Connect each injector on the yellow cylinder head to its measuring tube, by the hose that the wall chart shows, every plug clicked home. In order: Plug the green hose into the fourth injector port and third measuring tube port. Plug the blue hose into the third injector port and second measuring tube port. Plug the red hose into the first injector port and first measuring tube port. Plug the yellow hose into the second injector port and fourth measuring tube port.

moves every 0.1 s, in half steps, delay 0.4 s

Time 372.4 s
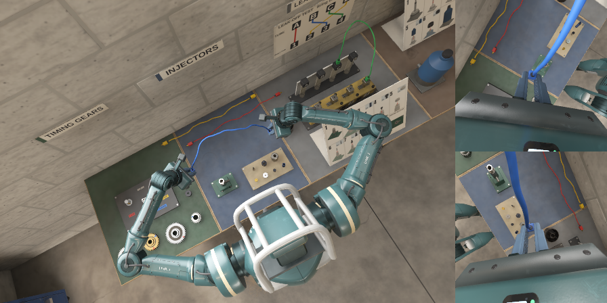C572 R500800365460591503486490599014e593768350 L419801324528589535572505431013e375767236

hold
L500500500
R500500500
hold
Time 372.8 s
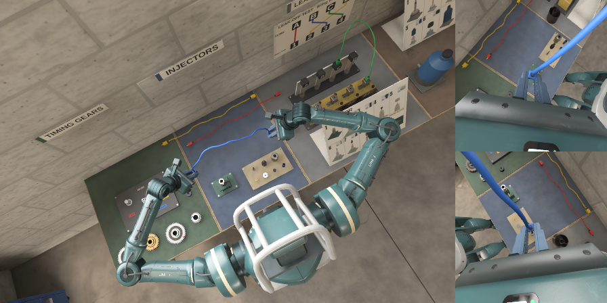C572 R499794361449586500492495600014e597767347 L423797322537583542576500435013e375768230

hold
hold
hold
hold
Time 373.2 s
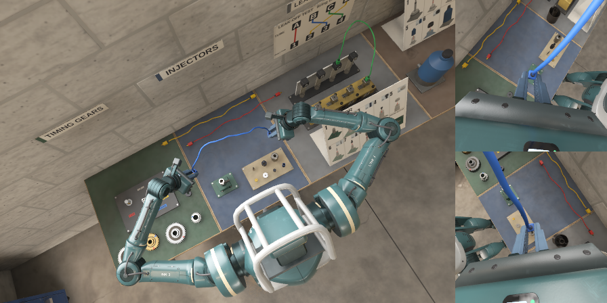C572 R499795361449586500491495600014e597767347 L423797322537583542576500434013e375768230

hold
hold
B500499500
B499496500
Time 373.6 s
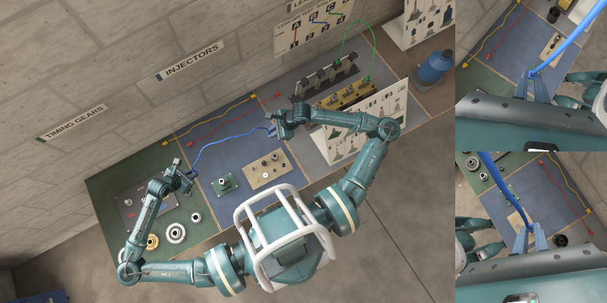C572 R499795361449586500491495600014e597767347 L423797322537583542576500434013e375768230

B497491500
B496486500
B495482500
B494478500
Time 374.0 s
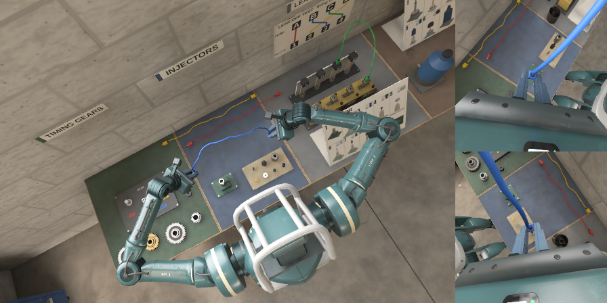C572 R499795361449586500491495600014e597767347 L423797322537583542575500434013e375768230

B492474500
B491471499
B490468499
B490466500
